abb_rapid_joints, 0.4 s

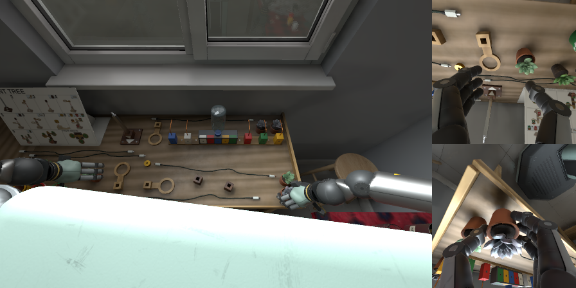R joints 69 72 -123 125 -29 -30 -19, 308 -274 824, 15 19 -97, -79 61 0, 46, tips 0 -35 145, 23 20 146, 0 30 146, -23 21 146. L joints 70 112 -114 119 -28 -13 3, 286 548 905, 34 3 -94, -11 99 -1, 77, tips 0 48 145, 23 -46 147, 0 -46 146, -23 -45 147. Torso joints 845. Base. Camera 116 8 1553, 48 6 -87, 12 -99 0
T_ROB_R: MoveAbsJ [68.9,71.7,-123.3,125.0,-29.1,-29.6,-19.4], vmax, fine, tool0;
T_ROB_R: g_MoveTo 46.3;
T_ROB_R: Set_thumb [0.0,-34.5,144.6];
T_ROB_R: Set_index [23.0,19.9,146.4];
T_ROB_R: Set_middle [0.0,29.5,146.3];
T_ROB_R: Set_ring [-23.0,20.9,146.4];
T_ROB_L: MoveAbsJ [69.8,111.9,-113.6,118.8,-28.1,-13.2,2.5], vmax, fine, tool0;
T_ROB_L: g_MoveTo 76.8;
T_ROB_L: Set_thumb [0.0,48.3,145.0];
T_ROB_L: Set_index [23.0,-46.1,146.7];
T_ROB_L: Set_middle [0.0,-46.3,146.5];
T_ROB_L: Set_ring [-23.0,-45.5,146.9];
Set_torso [844.7];
Set_base [0.0,0.0,0.0];

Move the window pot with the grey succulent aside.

T_ROB_R: MoveAbsJ [66.2,71.9,-123.9,120.6,-24.8,-27.2,-23.8], vmax, fine, tool0;
T_ROB_R: g_MoveTo 31.4;
T_ROB_R: Set_thumb [0.0,-23.6,142.3];
T_ROB_R: Set_index [23.0,14.3,144.7];
T_ROB_R: Set_middle [0.0,23.8,145.4];
T_ROB_R: Set_ring [-23.0,14.6,144.4];
T_ROB_L: Set_thumb [0.0,47.8,145.1];
T_ROB_L: Set_index [23.0,-46.5,146.8];
T_ROB_L: Set_middle [0.0,-47.4,146.5];
T_ROB_L: Set_ring [-23.0,-45.8,146.9];
Set_base [0.0,0.1,0.0];
